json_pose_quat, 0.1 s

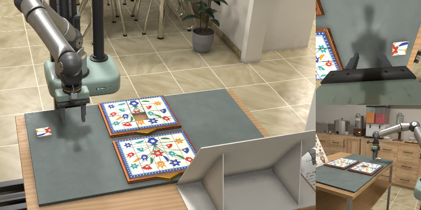R 579 -73 58, 0 0 -100, 2 -100 0, 58. Base. Camera 2056 -270 1069, -80 27 -54, 30 95 5
{"arm": {"position": [0.579, -0.073, 0.058], "rotation": [0.000, 1.000, 0.012, 0.000], "gripper": 0.058}, "base": [0.000, 0.000, 0.000]}

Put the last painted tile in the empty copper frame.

{"arm": {"position": [0.581, -0.130, 0.056], "rotation": [-0.001, 1.000, 0.016, 0.001]}}
